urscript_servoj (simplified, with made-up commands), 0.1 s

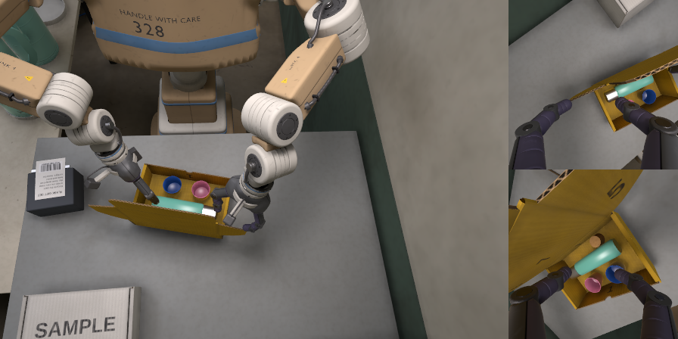R joints 108 20 -110 104 -56 -2 -42, 446 -95 173, 27 26 -93, -75 -54 -37, 58, tips 0 -38 146, 0 37 146. L joints 118 7 -123 64 -54 33 -149, 544 111 256, 19 -24 -95, -59 -80 9, 59, tips 0 38 146, 0 -37 147. Torso joints 506. Base. Camera 690 76 960, -34 12 -93, 8 99 10
right: servoj([1.8832, 0.3524, -1.9164, 1.8147, -0.9788, -0.0406, -0.7359])
right: rq_move(137)
right: set_thumb([0.000, -0.038, 0.146])
right: set_index([0.000, 0.037, 0.146])
left: servoj([2.0597, 0.1219, -2.1411, 1.1203, -0.9436, 0.5846, -2.6004])
left: rq_move(136)
left: set_thumb([0.000, 0.038, 0.146])
left: set_index([0.000, -0.037, 0.147])
set_torso([0.506])
set_base([0.000, 0.000, 0.0000])

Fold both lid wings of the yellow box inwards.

right: servoj([1.9771, 0.4143, -1.9485, 1.8783, -1.0033, 0.0212, -1.0241])
right: rq_move(135)
right: set_index([0.000, 0.038, 0.147])
left: servoj([2.0578, 0.1282, -2.1373, 1.1260, -0.9405, 0.5784, -2.5971])
left: rq_move(134)
left: set_index([0.000, -0.038, 0.147])
set_base([0.000, 0.000, -0.0004])
